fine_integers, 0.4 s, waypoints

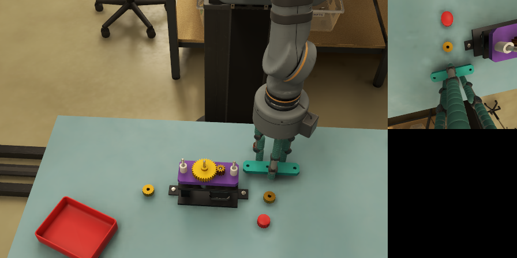R 531 54 25, 0 0 -100, 50 -87 0, 41. Base. Camera 1155 -46 857, -65 -7 -76, -8 100 -2
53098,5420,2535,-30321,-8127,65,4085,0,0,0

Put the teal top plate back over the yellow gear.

53725,4122,10115,-30319,-8137,73,3531,1,0,0
